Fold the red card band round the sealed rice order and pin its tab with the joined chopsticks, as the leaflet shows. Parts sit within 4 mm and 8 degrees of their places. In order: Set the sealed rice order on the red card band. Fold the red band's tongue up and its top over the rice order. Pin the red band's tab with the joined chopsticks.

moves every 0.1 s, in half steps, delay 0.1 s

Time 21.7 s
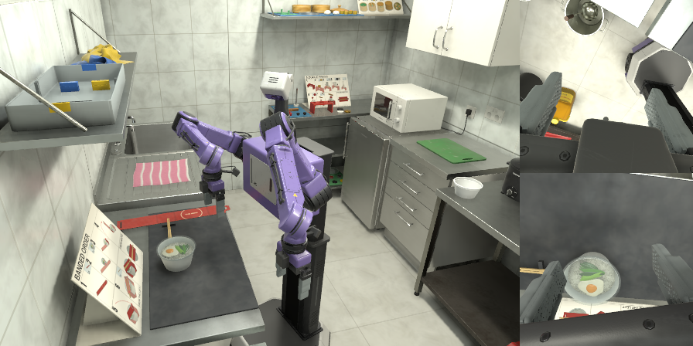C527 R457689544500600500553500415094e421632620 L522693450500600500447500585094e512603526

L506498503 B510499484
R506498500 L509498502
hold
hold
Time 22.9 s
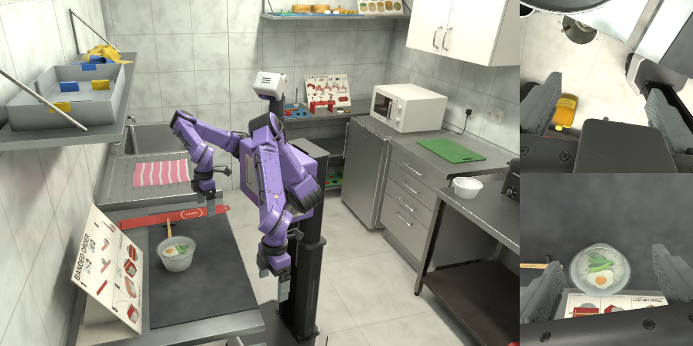C527 R451689545500600500548500412094e419632622 L511693448500600500452500588094e505603524

R496496483497508506500 L482504505503492494500 B500500500
R494490462495516512500 L460510512507482490500
R489482426491530522500 L422518524515468481500
R482476398487542529500 L390528536521454473500e460530485
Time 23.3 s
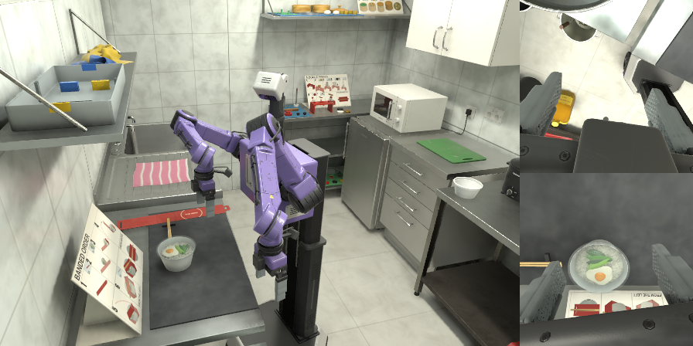C527 R451688542497600499544500410094e420631621 L508693449503600502447500585094e503604525

R474476380488552535500 L364532544528444469500e461532465
R467480381489558533500 L350534551534436468500e462540447
R454500408494562522500 L344534554538434470500
R437524444496564502500 L343534558540434474500
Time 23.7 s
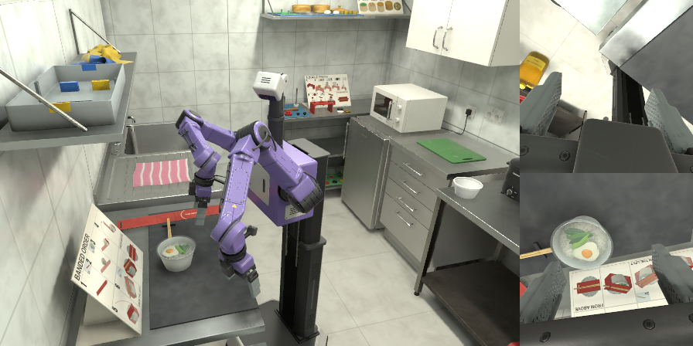C527 R445685522477597498513501401094e432627603 L484699457518596523421500561094e494612519

R421550489497562479500 L348534565540432479500
R411570525495556461500 L351534573539432484500
R408582555491548447500 L362534583538428488500e484544446
R412586571488540441500 L373534593535426494500e487534464
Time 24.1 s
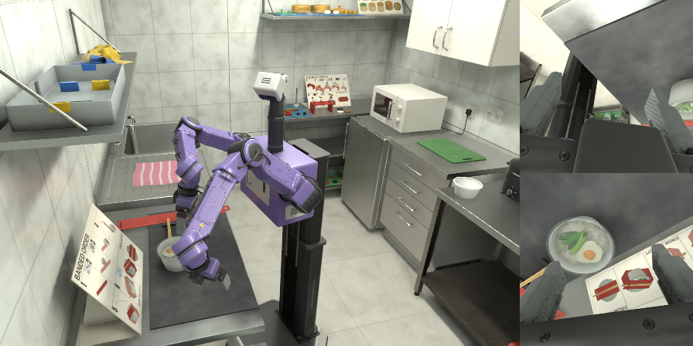C527 R434692521489599502484500401094e428632602 L463704466516588545406500533094e490618510

R417586581482536439500 L390536605531422498500e490514493
R420586584480534439500 L404538616527422503500e494496522
R421584585477532439500 L422538626520420505500e497476551
R420584584475530440500 L439540634514418505500e509460567
